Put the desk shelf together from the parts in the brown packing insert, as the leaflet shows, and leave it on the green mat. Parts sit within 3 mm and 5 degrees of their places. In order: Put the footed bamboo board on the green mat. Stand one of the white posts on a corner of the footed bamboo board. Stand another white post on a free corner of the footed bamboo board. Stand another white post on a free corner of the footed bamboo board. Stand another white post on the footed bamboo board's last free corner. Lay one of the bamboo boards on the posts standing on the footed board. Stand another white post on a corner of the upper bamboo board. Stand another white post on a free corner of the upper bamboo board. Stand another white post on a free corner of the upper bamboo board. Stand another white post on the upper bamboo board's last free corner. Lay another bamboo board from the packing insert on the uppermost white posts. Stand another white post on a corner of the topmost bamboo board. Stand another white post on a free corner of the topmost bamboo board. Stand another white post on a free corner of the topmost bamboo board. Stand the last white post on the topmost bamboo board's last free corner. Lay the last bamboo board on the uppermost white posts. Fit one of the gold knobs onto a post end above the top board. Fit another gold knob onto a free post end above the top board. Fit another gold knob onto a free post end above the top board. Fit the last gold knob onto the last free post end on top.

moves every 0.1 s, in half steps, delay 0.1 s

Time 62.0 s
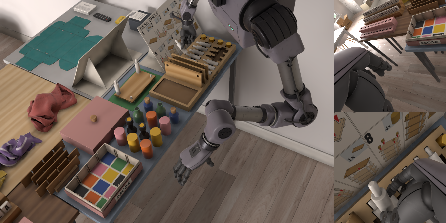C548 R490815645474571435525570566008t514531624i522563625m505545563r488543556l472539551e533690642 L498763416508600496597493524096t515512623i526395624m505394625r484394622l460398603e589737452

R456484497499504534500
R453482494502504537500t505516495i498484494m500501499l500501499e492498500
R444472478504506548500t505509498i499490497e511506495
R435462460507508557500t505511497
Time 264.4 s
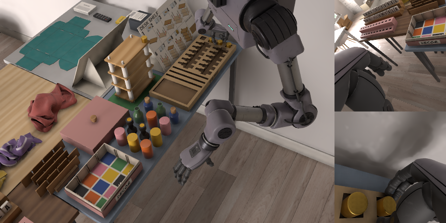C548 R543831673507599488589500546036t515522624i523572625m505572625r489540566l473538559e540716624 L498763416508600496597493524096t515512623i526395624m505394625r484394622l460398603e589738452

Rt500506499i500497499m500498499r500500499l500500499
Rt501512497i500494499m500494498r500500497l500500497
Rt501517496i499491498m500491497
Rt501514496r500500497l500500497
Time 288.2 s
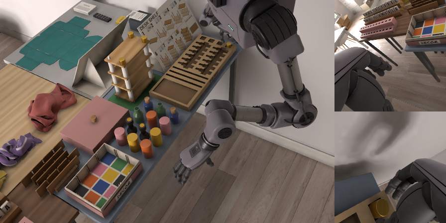C548 R556827666499599486600500496043t515518624i523576625m505576625r489540566l473538559e542710629 L498763416508600496597493524096t515512623i526395624m505394625r484394622l460398603e589738452

R500510500
R500510500
R499510499
R500510500
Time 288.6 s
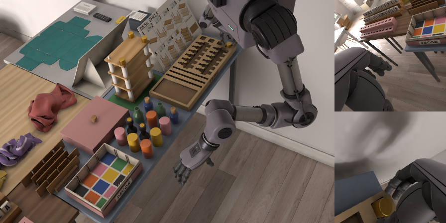C548 R555829666499599486600500496043t515518624i523576625m505576625r489540566l473538559e540713626 L498763416508600496597493524096t515512623i526395624m505394625r484394622l460398603e589738452

R501510501
R500508500
hold
hold
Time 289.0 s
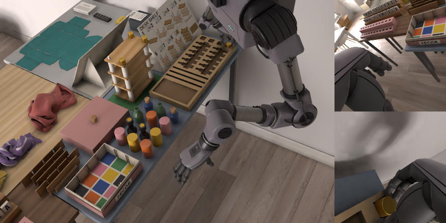C548 R556831666499599486600500496043t515518624i523576625m505576625r489540566l473538559e538716624 L498763416508600496597493524096t515512623i526395624m505394625r484394622l460398603e589738452

hold
Rt500503500i500497500m500497500
Rt500506500i499493500m500494500
Rt500509500i499491500m500491500
Rt500504500i500498500m500496500
Rt500505499i500498499m500498499
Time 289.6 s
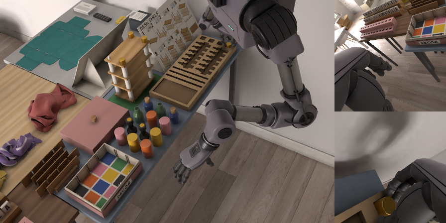C548 R556831666499599486600500496031t515523624i522569625m505570625r489540566l473538559e538717624 L498763416508600496597493524096t515512623i526395624m505394625r484394622l460398603e589738452

Rt500499500i500498500m500499500
Rt500502500i500496500m500496500
Rt500498500i500496500
Rt500503500i500499500m500500499
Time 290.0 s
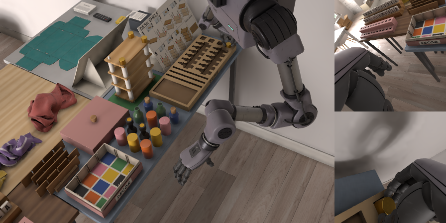C548 R556831666499599486600500496027t515526624i522568625m505567625r489540566l473538559e538716624 L498763416508600496597493524096t515512623i526395624m505394625r484394622l460398603e589738452

R500502500t501511498i500497499m500498499r500500498l500500498
Rt501518495i500495498m500496498r500500497
Ri499493498m500494498r500500497l500500497
R500500500t501515496i499491498m500492498r500500497
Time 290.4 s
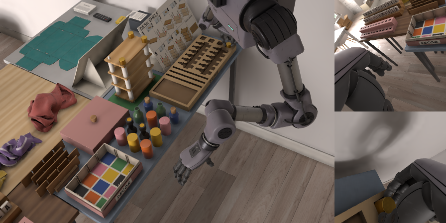C548 R556831666499599486600500496024t515528624i522567625m505566625r489540564l473538558e538717624 L498763416508600496597493524096t515512623i526395624m505394625r484394622l460398603e589738452

Rm500491497r500500497l500500498
Rr500500497l500500498
Rt502515496m500492497r500501497l500500498
R500494500
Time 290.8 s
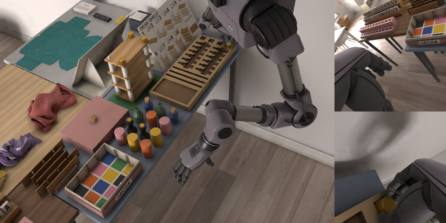C548 R556831666499599486600500496023t515528624i522566625m505565625r489540560l473538555e538717624 L498763416508600496597493524096t515512623i526395624m505394625r484394622l460398603e589738452

R500478500r500501498l500501498
R496462501500498500500
R487450501499494499500r500501498l500501498
R468450492496484498500
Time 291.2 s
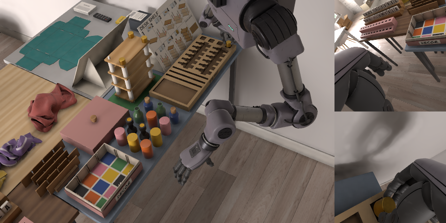C548 R555826666500599487600500496023t515528624i522566625m505565625r488541557l473538553e542710629 L498763416508600496597493524096t515512623i526395624m505394625r484394622l460398603e589738452

R440452477493468496500
R416458461490454495500r500501499l500501499
R401466447489446494500
R400470440489442494500
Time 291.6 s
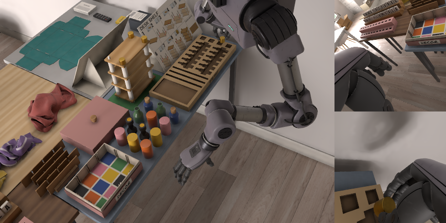C548 R543816662506598483598497519023t515528624i522566625m505565625r488542556l473539551e543696637 L498763416508600496597493524096t515512623i526395624m505394625r484394622l460398603e589738452

R399470436490442498500
R400464435494442503500
R404458433497446506500
R409456432498448507500
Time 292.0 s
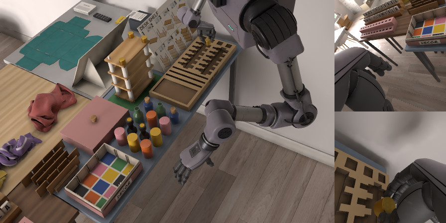C548 R522808648516597482581498559023t515528624i522566625m505565625r488543555l472540551e540694640 L498763416508600496597493524096t515512623i526395624m505394625r484394622l460398603e589738452

R409452432500450508500
R412450432501452510500
R410448434501452510500
R412446432500452511500
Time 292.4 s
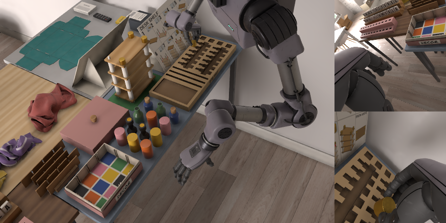C548 R502797634516598488553501585023t515528624i522566625m505565625r488543555l472540551e539695639 L498763416508600496597493524096t515512623i526395624m505394625r484394622l460398603e589738452

R416446437500454511500
R416442437498454513500
R416442437498456513500
R416438437498456513500
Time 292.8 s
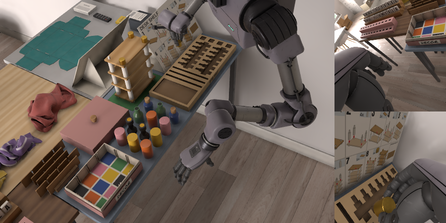C548 R483785620511599493520505598023t515528624i522566625m505565625r488543555l472540551e540704634 L498763416508600495597493524096t515512623i526395624m505394625r484394622l460398603e589738452

R417440438498458513500
R417440441500458514500
R414440441501458513500
R410448445501460510500
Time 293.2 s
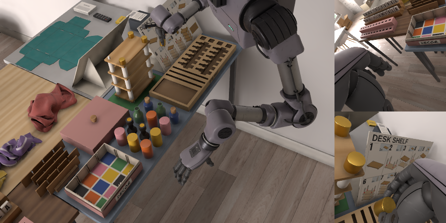C548 R465771607503600494487506599023t515528624i522566625m505565625r488543555l472540551e538716625 L498763416508600495597493524096t515512623i526395624m505394625r484394622l460398603e589738452

R398456450503462506500
R395466459504466502500
R387472461506468500500
R386476467507472496500
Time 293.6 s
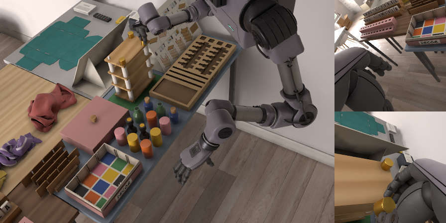C548 R443761597501600497459503591023t515528624i522566625m505565625r488543555l472540551e525730610 L498763416508600495597493524096t515512623i526395624m505394625r484394622l460398603e589738452

R386478467509474492500
R384482467509474492500
R385490465510474490500
R406506470509476492500
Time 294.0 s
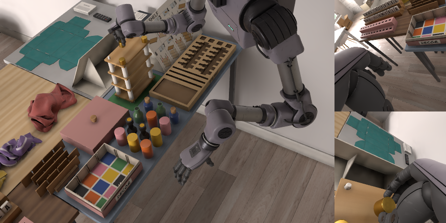C548 R418756590506600503441501581023t515528624i522566625m505565625r488543555l472540551e502737592 L498763416508600495597493524096t515512623i526395624m505394625r484394622l460398603e589738452

R436530478506484495500
R469546491504492499500
R490544498
R500532500
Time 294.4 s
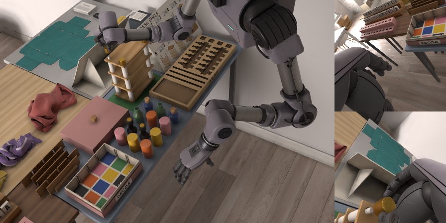C548 R403761585511599509432501573023t515528624i522566625m505565625r488543555l472540551e491737580 L498763416508600495597493524096t515512623i526395624m505394625r484394622l460398603e589738452

R501516501
hold
hold
hold
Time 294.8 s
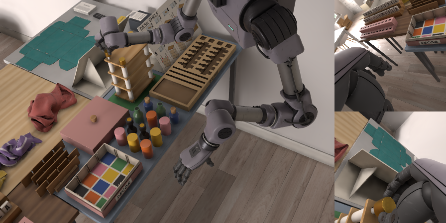C548 R402765586510599509432500573023t515528624i522566625m505565625r488543555l472540551e492737580 L498763416508600496597493524096t515512623i526395624m505394625r484394622l460398603e589738452

R501500499
R501504499499500501500
R501508499
R500508500
R499510499
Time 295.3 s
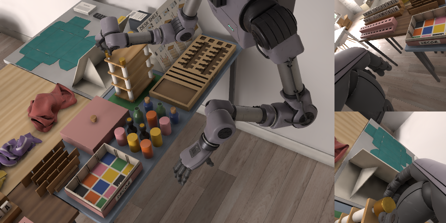C548 R403766585510599509432500573023t515528624i522566625m505565625r488543555l472540551e493737580 L498763416508600496597493524096t515512623i526395624m505394625r484394622l460398603e589738452

R499510499
R500512500
R501512501
R500510500
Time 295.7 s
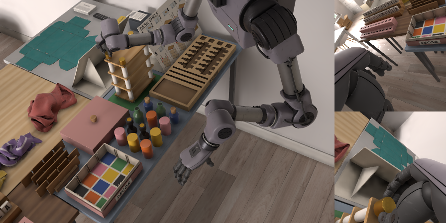C548 R403768585509599509432500573023t515528624i522566625m505565625r488543555l472540551e493738579 L498763416508600496597493524096t515512623i526395624m505394625r484394622l460398603e589738452

R500510500
R500508500
hold
hold
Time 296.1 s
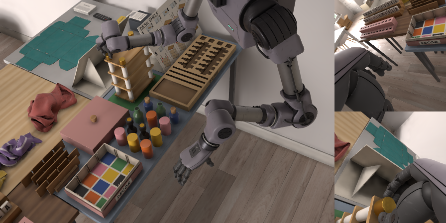C548 R403770585509599509432500573023t515528624i522566625m505565625r488543555l472540551e494738579 L498763416508600496597493524096t515512623i526395624m505394625r484394622l460398603e589738452

Rt500509498i500495499m500496499
Rt500501500i500499500m500499500
Rt500499500i500501500m500501500
hold
Rt500500499i500501500m500501500
Rt500499500i500501500m500501500
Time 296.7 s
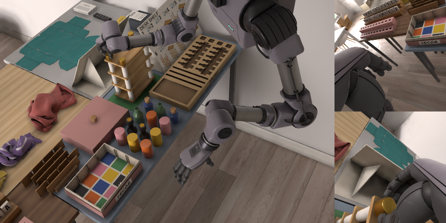C548 R403770585509599509432500573026t515526624i522567625m505567625r488543555l472540551e494738579 L498763416508600496597493524096t515512623i526395624m505394625r484394622l460398603e589738452

Rt500496500i500505500m500505500
Rt500491500i501508500m500509500r500498504l500499504
Rt500489500i501511500m500511500r500497506l501498505
Rt500489500i501511500m500511500r500498508l501498505
Rt500489500i501511500m500511500l500499505
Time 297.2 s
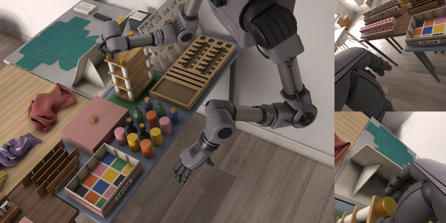C548 R403770585510599509432500573043t515518624i523576625m505575625r488541559l473538554e494738579 L498763416508600496597493524096t515512623i526395624m505394625r484394622l460398603e589738452

Rt500489500i501511500m500511500r500500504
Rt500489500i501511500m500511500
Rt500489500i501510500m500511500
Rt500489500i501510500m500511500r500500501
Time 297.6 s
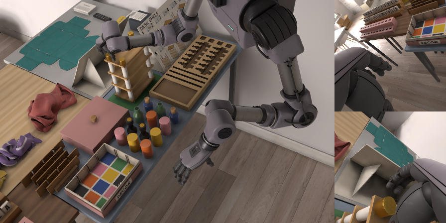C548 R403770585510599509432500573071t515504624i524590626m505590625r489540565l473537559e494738579 L498763416508600496597493524096t515512623i526395624m505394625r484394622l460398603e589738452

Rt500489499m500511500
Rt501491499i501509499m500509500
Rm500506500
hold
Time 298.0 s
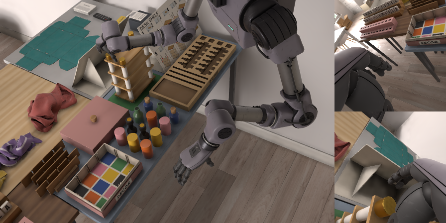C548 R403770585509599509432500573096t515490623i526602625m505604625r489540566l473537559e494738579 L498763416508600496597493524096t515512623i526395624m505394625r484394622l460398603e589738452

hold
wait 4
R500492500
R500478500
R497462500499500501500
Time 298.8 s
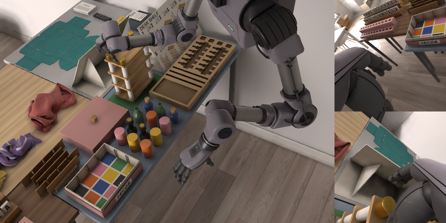C548 R403770585510599509432500573096t515488623i526606624m505606625r489540566l473537559e494738579 L498763416508600496597493524096t515512623i526395624m505394625r484394622l460398603e589738452

R494446497498500504500
R487428493498502507500
R478410485497504514500
R469400482495506518500
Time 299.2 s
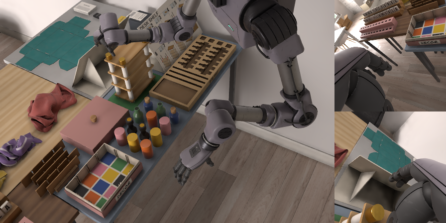C548 R402760585507599508432499573096t515488623i526606624m505606625r489540566l473537559e491737580 L498763416508600496597493524096t515512623i526395624m505394625r484394622l460398603e589738452

R468404481494506520500
R474424484494506517500
R483448488495504513500
R490472493498502507500
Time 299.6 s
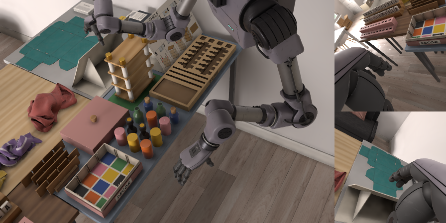C548 R394738580492600504436492577096t515488623i526606624m505606625r489540566l473537559e482734577 L498763416508600496597493524096t515512623i526395624m505394625r484394622l460398603e589738452

R494488497
hold
hold
hold
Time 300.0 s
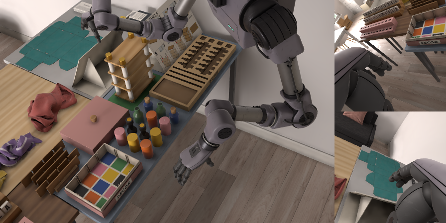C548 R393734579489599503437491577096t515488623i526606624m505606625r489540566l473537559e480733575 L498763416508600496597493524096t515512623i526395624m505394625r484394622l460398603e589738452

hold
hold
hold
hold
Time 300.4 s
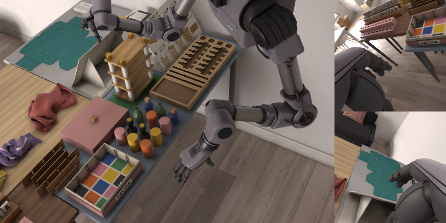C548 R393734580489599503437491577096t515488623i526606624m505606625r489540566l473537559e480733575 L498763416508600496597493524096t515512623i526395624m505394625r484394622l460398603e589738452

hold
hold
hold
hold
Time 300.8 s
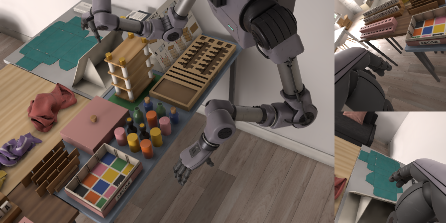C548 R393734580489599503437491577096t515488623i526606624m505606625r489540566l473537559e480733575 L498763416508600496597493524096t515512623i526395624m505394625r484394622l460398603e589738452

done
